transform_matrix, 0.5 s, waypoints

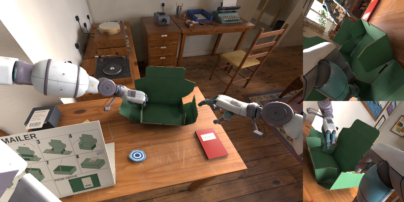R 671 -22 901, 11 41 -90, 24 87 43, 61, tips 21 2 153, 21 114 155, 8 54 93. L 612 329 829, 45 -3 -89, -34 92 -21, 0, tips 21 -47 152, 26 -63 155, 9 -56 78. Base. Head 29 49. Camera 184 37 1438, 58 32 -75, 48 -88 0
right matrix: -0.964 0.245 0.108 0.671 0.268 0.870 0.413 -0.022 0.007 0.427 -0.904 0.901; gripper: 0.061; thumb: 0.021 0.002 0.153; index: 0.021 0.114 0.155; middle: 0.008 0.054 0.093
left matrix: -0.825 -0.344 0.448 0.612 -0.399 0.916 -0.032 0.329 -0.400 -0.206 -0.893 0.829; gripper: 0.000; thumb: 0.021 -0.047 0.152; index: 0.026 -0.063 0.155; middle: 0.009 -0.056 0.078
base: 0.000 0.000 0.000
head: 0.498 0.846

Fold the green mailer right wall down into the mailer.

right matrix: -0.937 0.347 0.029 0.668 0.348 0.932 0.102 -0.035 0.008 0.106 -0.994 0.835; thumb: 0.021 0.003 0.153
left matrix: -0.829 -0.344 0.440 0.613 -0.399 0.916 -0.035 0.328 -0.391 -0.204 -0.897 0.823; thumb: 0.029 -0.072 0.142; index: 0.030 -0.036 0.143
head: 0.496 0.844
